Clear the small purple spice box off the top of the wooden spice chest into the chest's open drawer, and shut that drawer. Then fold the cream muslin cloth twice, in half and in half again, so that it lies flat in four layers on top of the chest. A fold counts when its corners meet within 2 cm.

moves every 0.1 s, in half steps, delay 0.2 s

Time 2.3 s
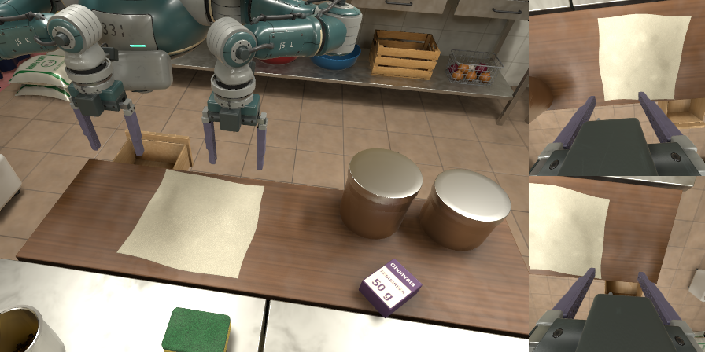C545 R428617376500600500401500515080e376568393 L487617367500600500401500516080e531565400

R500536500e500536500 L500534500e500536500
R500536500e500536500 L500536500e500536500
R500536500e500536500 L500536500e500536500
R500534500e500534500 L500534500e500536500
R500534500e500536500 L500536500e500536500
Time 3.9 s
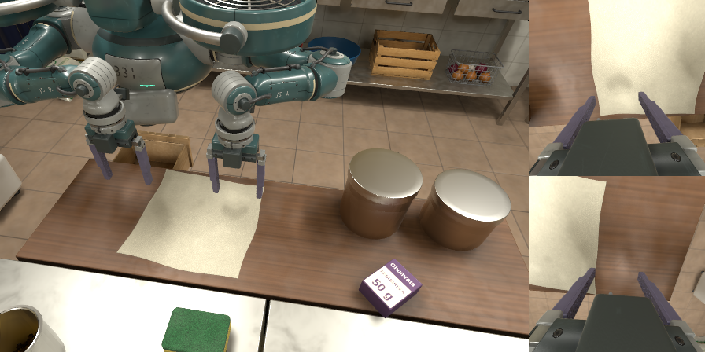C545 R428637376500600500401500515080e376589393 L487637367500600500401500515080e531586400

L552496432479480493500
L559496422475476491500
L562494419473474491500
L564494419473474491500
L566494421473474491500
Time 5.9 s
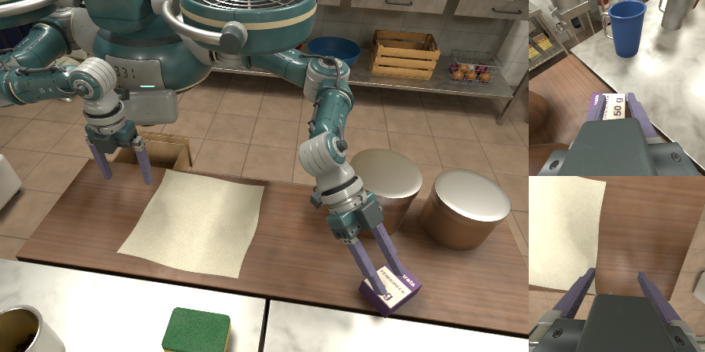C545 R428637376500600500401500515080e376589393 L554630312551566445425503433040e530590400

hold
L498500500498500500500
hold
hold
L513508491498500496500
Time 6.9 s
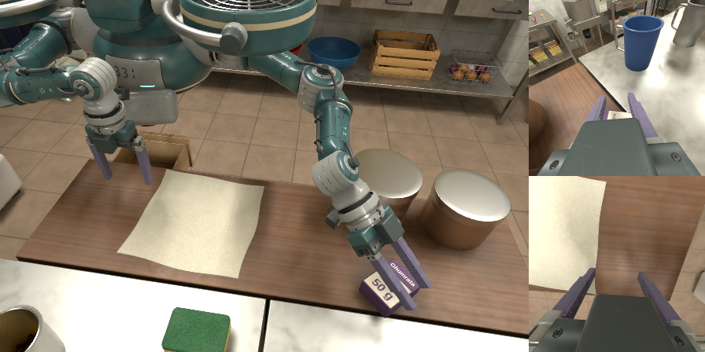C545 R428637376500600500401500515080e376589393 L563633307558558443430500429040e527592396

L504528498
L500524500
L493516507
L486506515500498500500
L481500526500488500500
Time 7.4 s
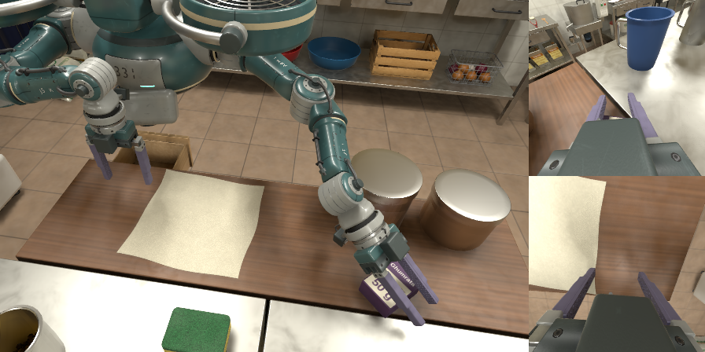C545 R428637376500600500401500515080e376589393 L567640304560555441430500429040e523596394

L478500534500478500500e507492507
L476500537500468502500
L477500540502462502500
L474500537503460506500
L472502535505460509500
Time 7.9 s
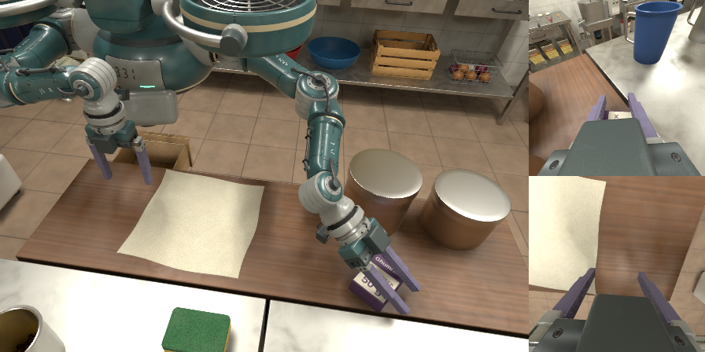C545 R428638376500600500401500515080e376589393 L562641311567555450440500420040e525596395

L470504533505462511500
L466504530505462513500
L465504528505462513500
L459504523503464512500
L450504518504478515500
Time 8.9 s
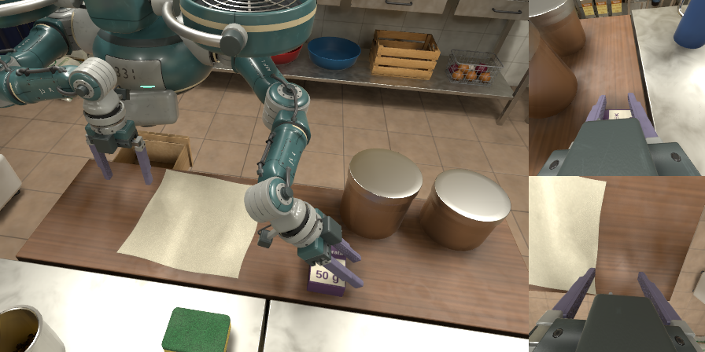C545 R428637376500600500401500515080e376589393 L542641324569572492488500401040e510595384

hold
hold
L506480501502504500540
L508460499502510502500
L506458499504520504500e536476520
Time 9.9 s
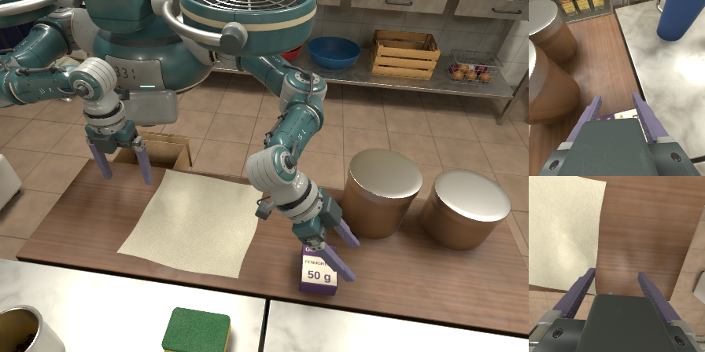C545 R428637376500600500401500515080e376589393 L539634325562576481468503405062e519591389

L487496505507540507500
L487496505507540507500
L489496505506538505500
L487496505506538505500
L487496507507538505500
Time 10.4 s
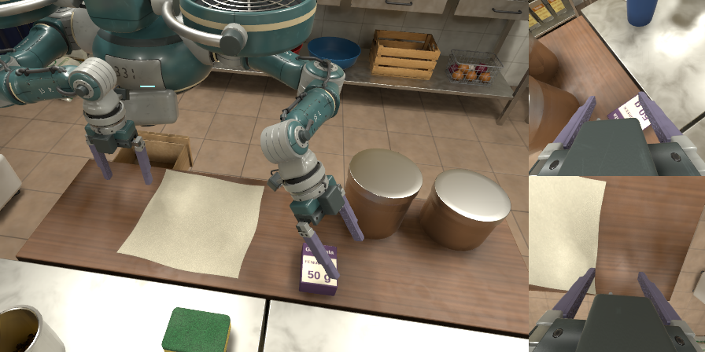C545 R428637376500600500401500515080e376589393 L537632326548581466437506423080e528589397

L487496507507540507500
L487494507507540507500
L487496509507540505500
L485496508506540505500
L487496509506538505500
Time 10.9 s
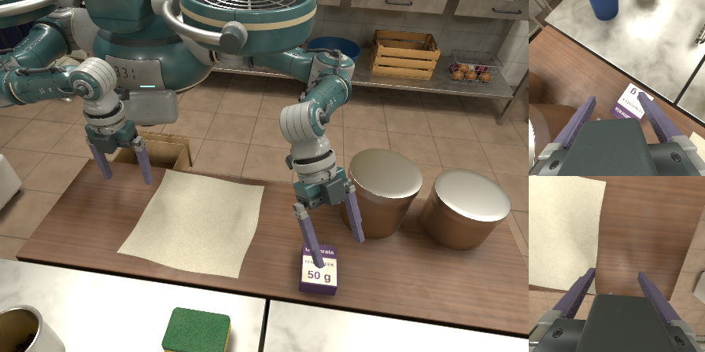C545 R428637376500600500401500515080e376589393 L533631328531585457414506450080e534588405

L487494509507538505500
L487494509507540505500
L487494511507540507500
L487496511507540505500
L487496509506536505500
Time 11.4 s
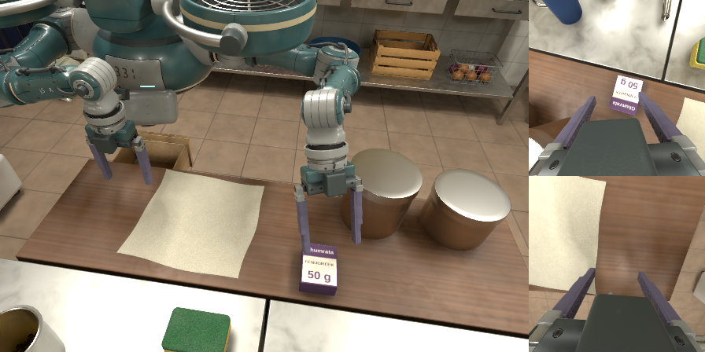C545 R428637376500600500401500515080e376589393 L530630330511588455401504483080e537587410

L489496509504530504500
L495498506504518502500
L498500502
hold
hold
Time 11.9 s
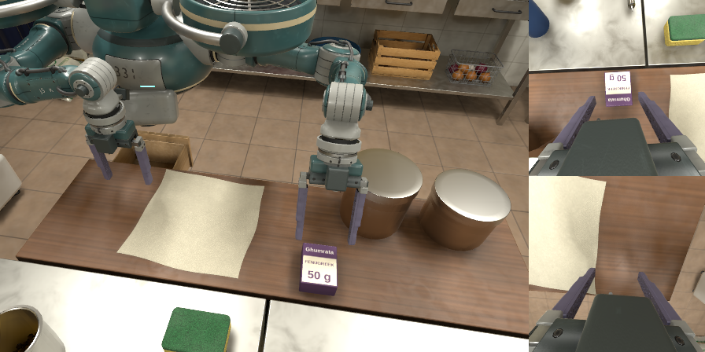C545 R428637376500600500401500515080e376589393 L527629332495591458401500512080e537587411

L499520492
L498542482500502500500
L495556475500504500500
L495558473500504500500
L497548477
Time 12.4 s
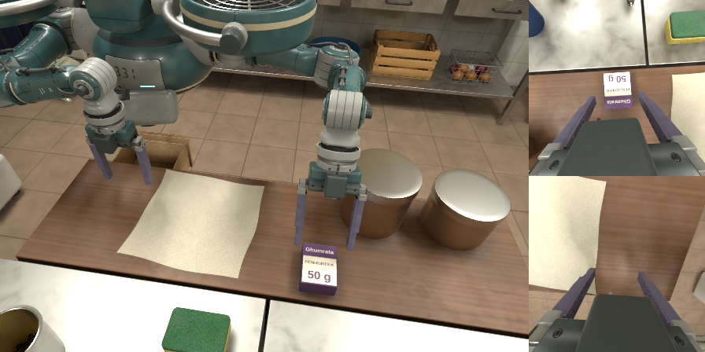C545 R428637376500600500401500515080e376589393 L527633330495591458401500513080e536588409

L498536484
L497526488e495500491
L499522490
L499512494
hold
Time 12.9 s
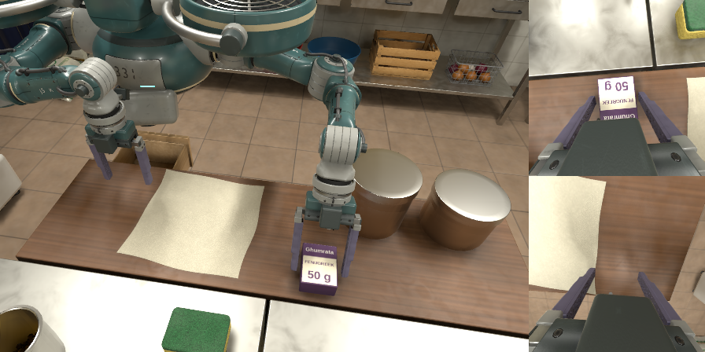C545 R428637376500600500401500515080e376589393 L526644325494591459401500514080e534591405

L500500500
hold
L500500500500500500497
L500500500
hold
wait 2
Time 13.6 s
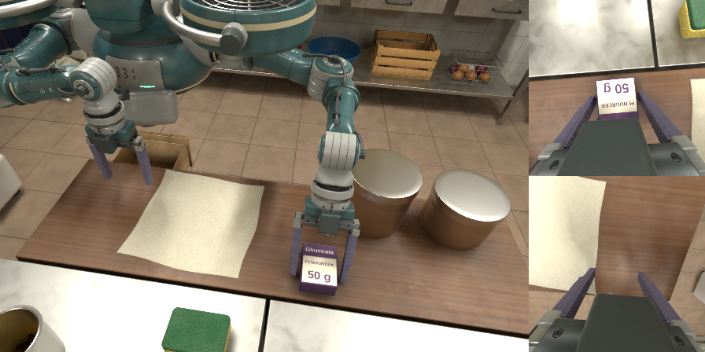C545 R428637376500600500401500515080e376589393 L526646324494591459401500514080e533591404

hold
hold
L500500500500500500497
hold
L500500500500500500497
hold
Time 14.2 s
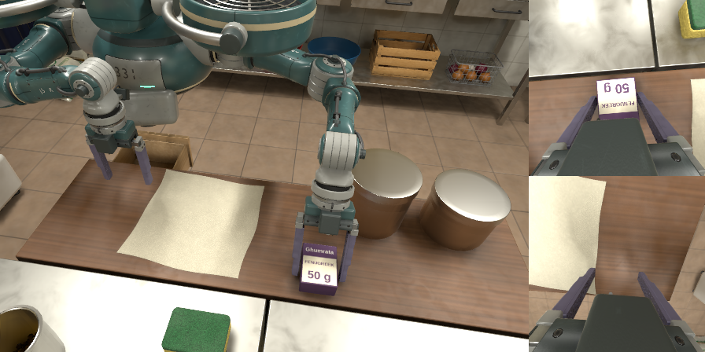C545 R428637376500600500401500515080e376589393 L526646324494591459401500514074e533591404

L500500500500500500497
hold
L500500500500500500497
hold
L500500500500500500497
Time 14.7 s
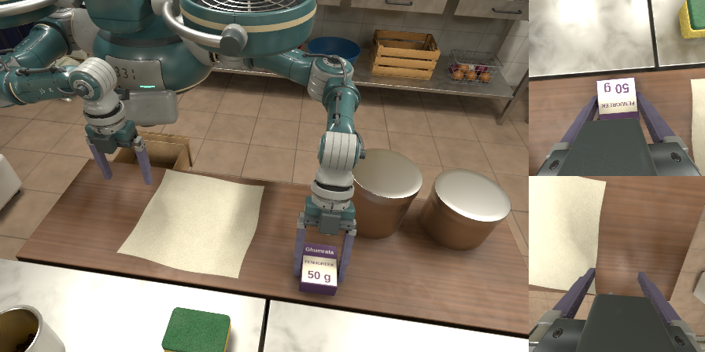C545 R428637376500600500401500515080e376589393 L526646324494591459401500514068e533591404

hold
hold
L500500500500500500497
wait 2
R500498500 L500496500
R500490500e500488500 L500488500e500490502
R500478500e500476500 L500476500e500478502
R500466498e500464500 L500468500e500464500
R500458500e500456500 L500458500e500454500
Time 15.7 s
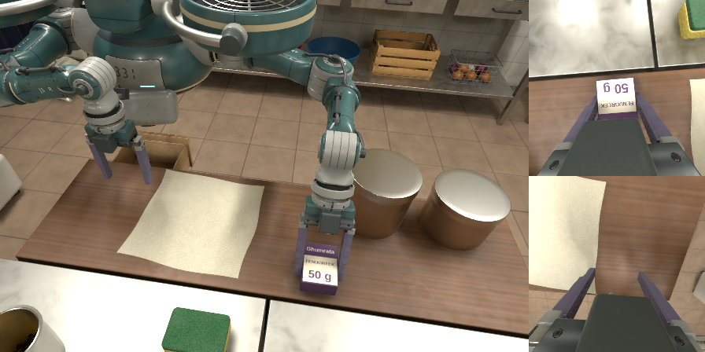C545 R428637376500600500401500515080e376588393 L526645324494591459401500514063e533590404

R500446500e500448500 L500446500e500448502
R500440500e500444500 L500438500e500448502
R500442500e502446500 L500442500e500450500
R500450500e500452500 L500450498e500452500
R500458500e500460500 L500458498e500458502
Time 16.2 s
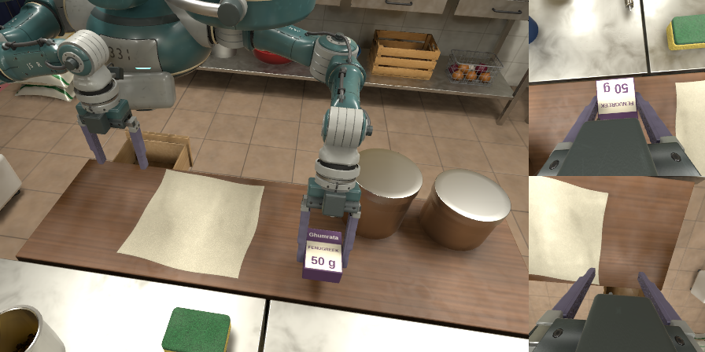C545 R428624376500600500401500515080e376576393 L525633324494591459401500514063e534579404

R500462500e500462500 L500462500e500462500
R500464500e500462500 L500464500e500464502
R502464500e500462500 L500464500e500462502
R500458500e500458500 L500456500e500458502
R500452500e500454500 L500452500e500454500
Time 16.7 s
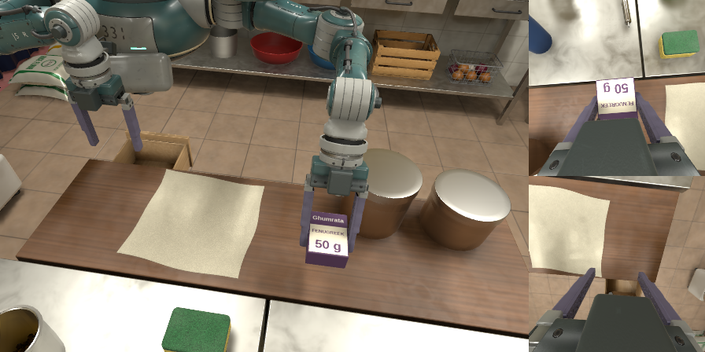C545 R427613376500600500401500515080e376565393 L526621324494591459401500514063e533568404

R500452500e500452500 L500452500e500452500
R500454500e500452500 L500454500e500452500
R500454500e500454500 L500454500e502452502
R500460500e500460500 L500460500e500458500
R500462498e500462500 L500460500e500462500
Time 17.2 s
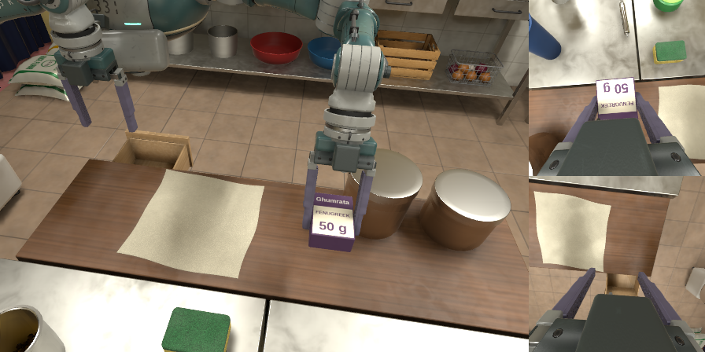C545 R428601376500600500401500515080e376553393 L525609324494591459401500514063e533556404

R500466500e500464500 L500466500e500462502
R500474500e500468500 L500474500e500464500
R500486500e500480500 L500486500
hold
hold
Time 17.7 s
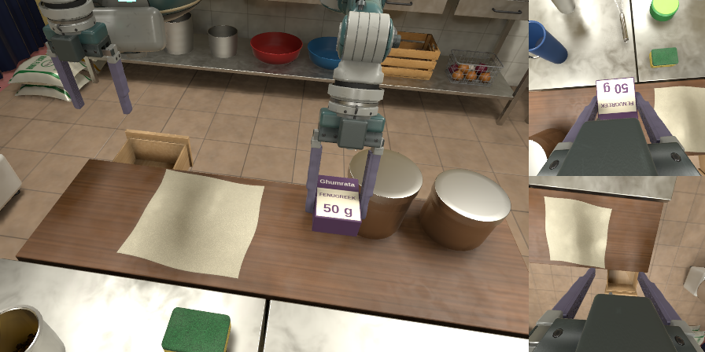C545 R428592376500600500401500515080e376543393 L525600324494591458401500514063e533545404

hold
hold
L498500504500502500500
L481510522500512500500
L461520544500524500500
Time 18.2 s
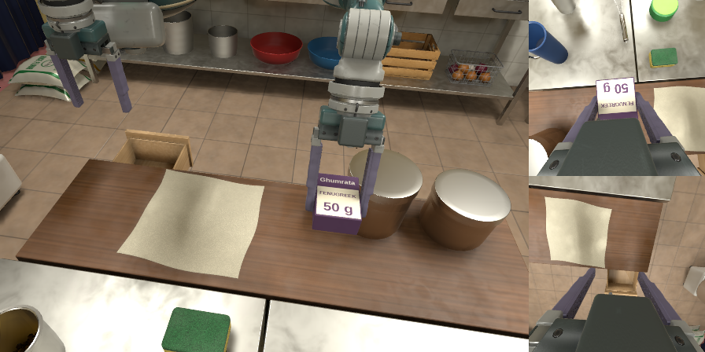C545 R428591376500600500401500515080e376542393 L525599324494591459401500514063e533544404

L445526562500534500500
L437530571500538500500
L433532575500540500500
L433532575500540502500
L433532577500540502500
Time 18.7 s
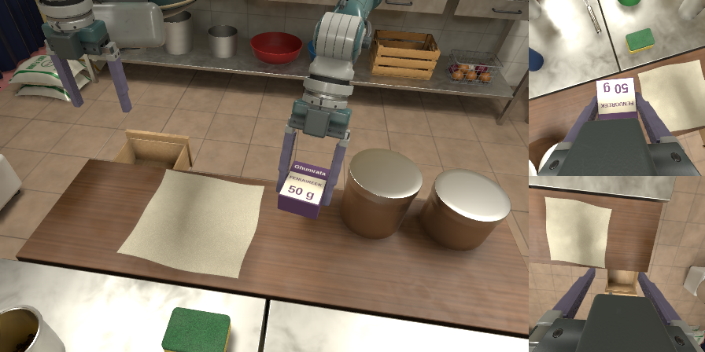C545 R428591376500600500401500515080e376542393 L513606338484591461408500539063e538544413

L435534577502540500500
L435534575502542500500
L435532575500542500500
L435532577500540502500
L434534579502540502500
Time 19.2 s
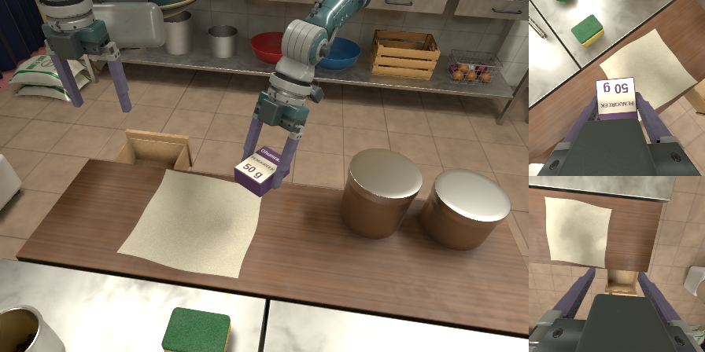C545 R428591376500600500401500515080e376542393 L496614357471591469428500569063e541543421

L435532575502540500500
L433532575500540500500
L435530571500540500500
L433530571500540500500
L434530567500540500500
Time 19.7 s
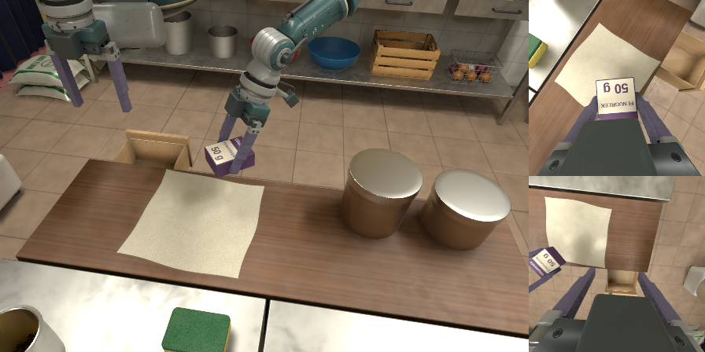C545 R428591376500600500401500515080e376542393 L479623377462591481457500590063e541545421

L432532567502538502500
L426534566502532500500
L418536569500524500500e459560451
L412536566500520500500
L410534562500520500500
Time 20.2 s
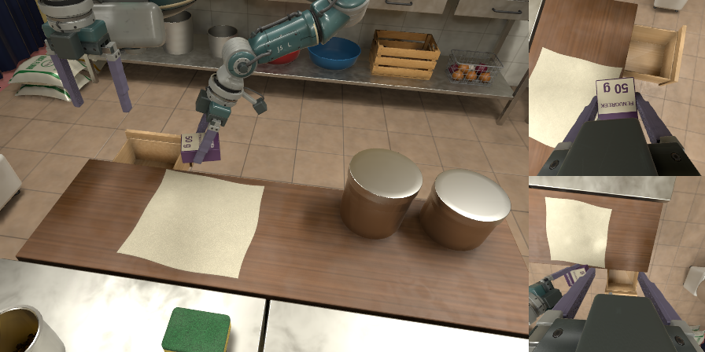C545 R428591376500600500401500515080e376542393 L460632395458591495488500599063e536554413

L407536560500520500500
L407536558500522502500
L407540558500522502500
L411548554500520500500
L437570539500514500500
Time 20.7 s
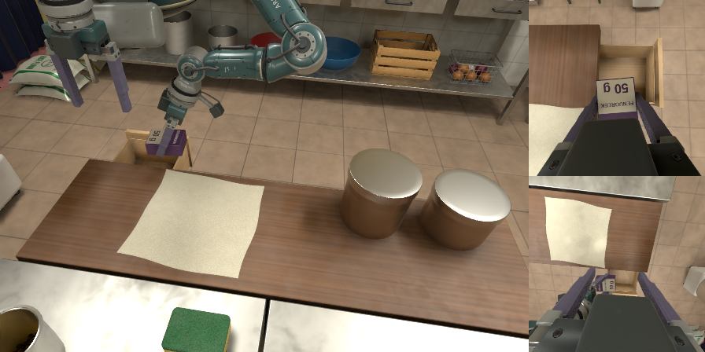C545 R428591376500600500401500515080e376542393 L437641411457590503507500600063e518574402

L465592520
L489608507
L498610502500502500500
L502588500
L502562498
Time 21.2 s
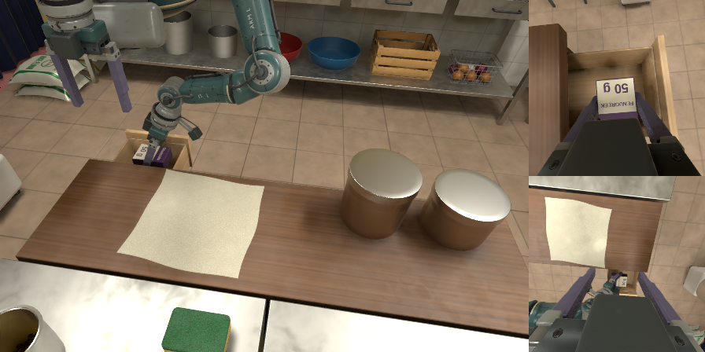C545 R428591376500600500401500515080e376542393 L425664418458591506515500599063e501588405

L502542498
L502530498
L500516500
hold
hold
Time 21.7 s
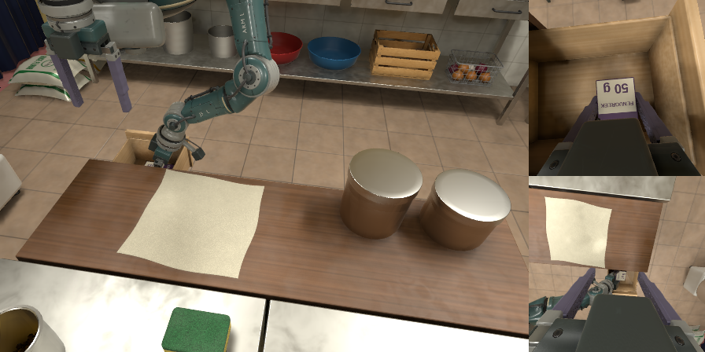C545 R428591376500600500401500515080e376542393 L425678418458591507516500599063e496592409

hold
L500500498500500500517
hold
hold
hold
hold
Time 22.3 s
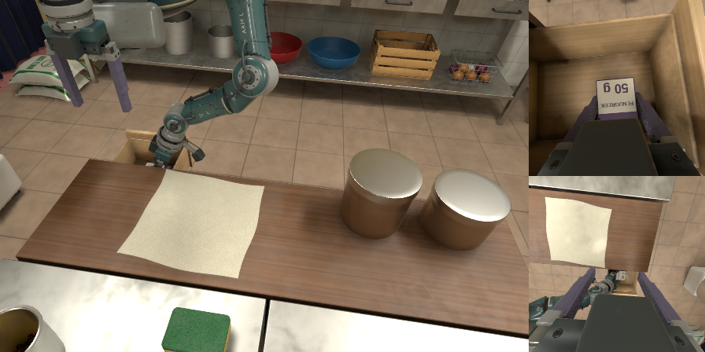C545 R428591376500600500401500515080e376542393 L425678418458591507516500599068e496592409

hold
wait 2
L500466500e514488485
L500432500e527478477
L502406498e533474474
L500404500e529474477
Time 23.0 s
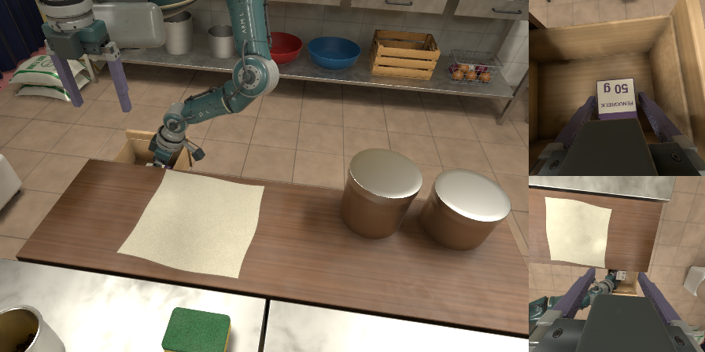C545 R427591376500600500401500515080e376542393 L425676418458591507516500599080e496591408

L500434500e518482484
L500474500
hold
L500500502
L500494502500500500460
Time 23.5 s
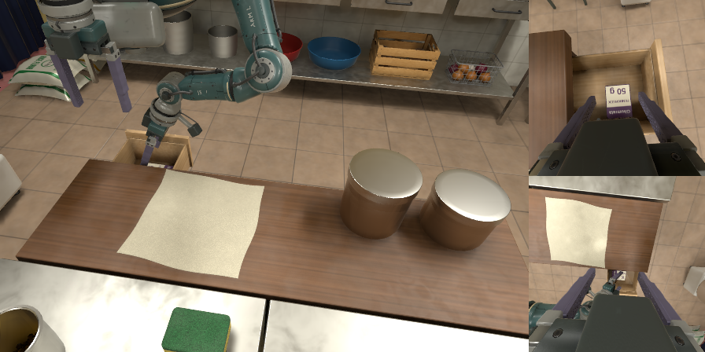C545 R428591376500600500401500515080e376542393 L425658418458591506516500599080e502586403

L503468510496500502460
L506444519488498501460
L512456536478498499500
L513482548468498500500
L514498556464498502460
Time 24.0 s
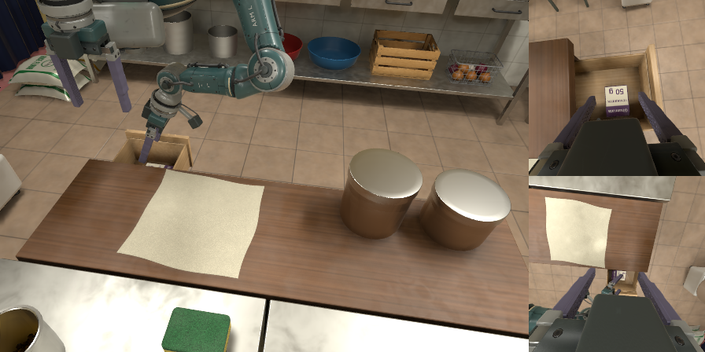C545 R428591376500600500401500515080e376542393 L426652420458591503515504599080e504586404

L515500558461498504460
L516500556462498502460
L515498558462498502460e484526573
L515498558462498502463
L514498554462500502500
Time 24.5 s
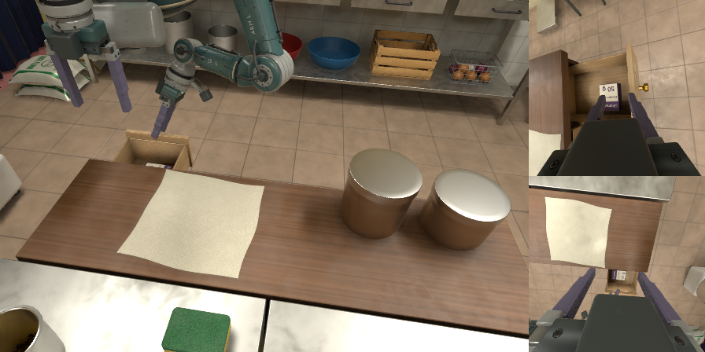C545 R428591376500600500401500515080e376542393 L430650434457587474514534593037e503595422

L512510550464498502500
L511526542470498503500e486504573
L507560525482500502500
L502586500
L494574467
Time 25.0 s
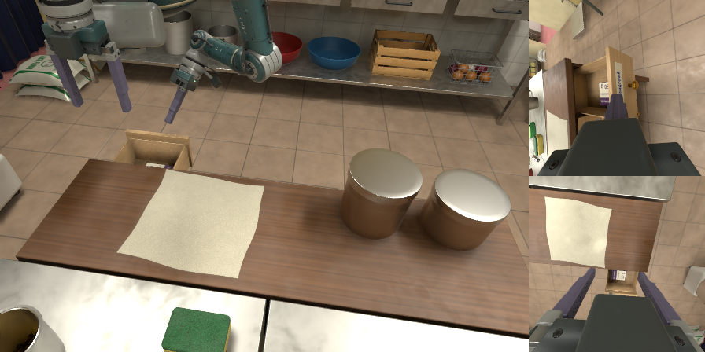C545 R427591376500600500401500515080e376542393 L433652447457573447511562577000e498598441

L493544443
L492518429
L491506424
L490502416
L488502414e504496446
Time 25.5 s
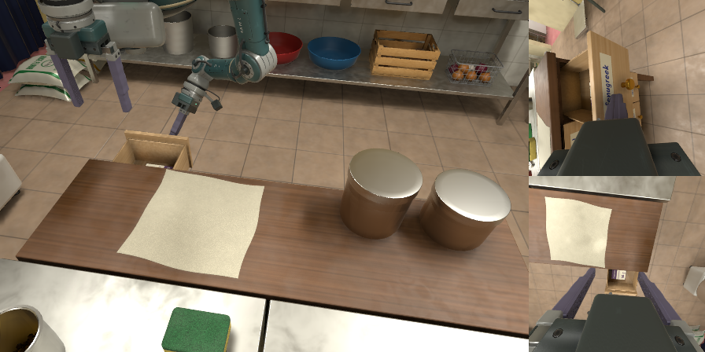C545 R428591376500600500401500515080e376542393 L432666440456571446511564576000e496599439

L488502414e500494446
L490502416
L488500414
L490500414
L490500416
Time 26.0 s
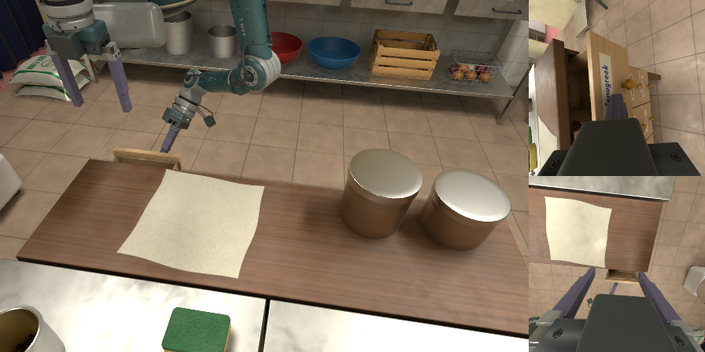C545 R428591376500600500401500515080e376542393 L429666420456572446512564576000e497598426

L491500422
L493498441
L495498455
L498498466e494494481
L497498471
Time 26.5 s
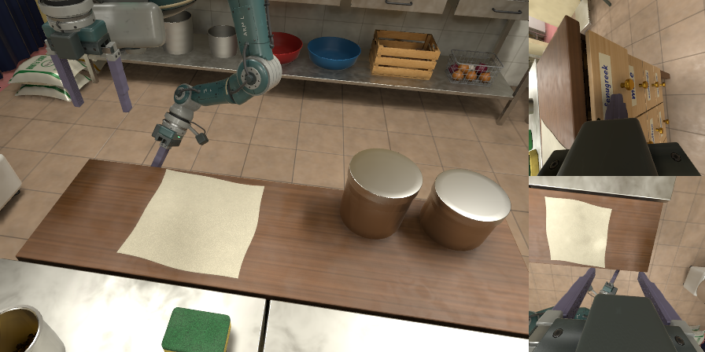C545 R428591376500600500401500515080e376542393 L426666403456572447512564576000e497595417

R500500498 L500498480
L500498482
hold
hold
R503510492496490498463 L513480508496498498540
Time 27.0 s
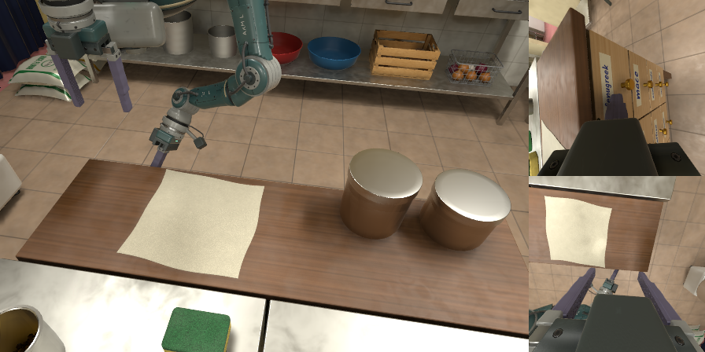C545 R428591377500600500401500515080e376542393 L426666400456572447512563577000e497594415

R505522489493478495500 L527458531498498496540
R510530487489470493500 L540430533505498493540
R511534491489466493500 L548412518510498487540e551472480
R511536489487466492500 L557402493512498483536e552460466
R510536487487466490500 L567408478514496482500e553452462
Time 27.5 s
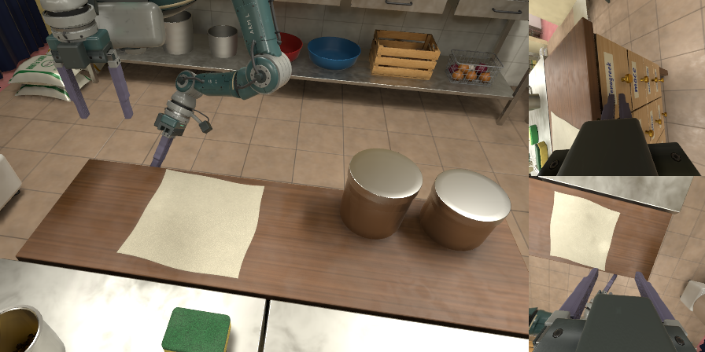C545 R429596375504600495400504499064e374545393 L431656405459575448513561578011e502593416

R509536489487464490500 L575428458519496478500e551442456
R512536487489464493500 L581452441521496474500e550432453
R512534487489466493500 L583472427521496472500e547424457
R511536489487466490500 L586486419521494472500
R511536491487466490500 L582496417521494474500
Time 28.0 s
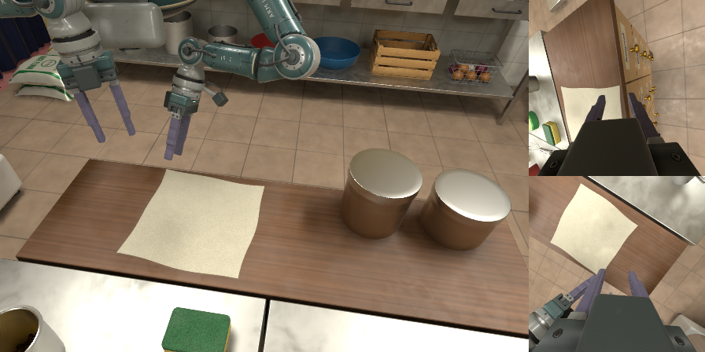C545 R432606372514598487406509467043e370551395 L450638395476588460521545587042e516580405

R511536491489466493500 L582498417523494474500
R511534489489466493500 L582496415523494474500
R511534489487466490500 L582494417523496474500
R511536491487466490500 L580496419521496474500
R511536491487464492500 L580496419521494474500
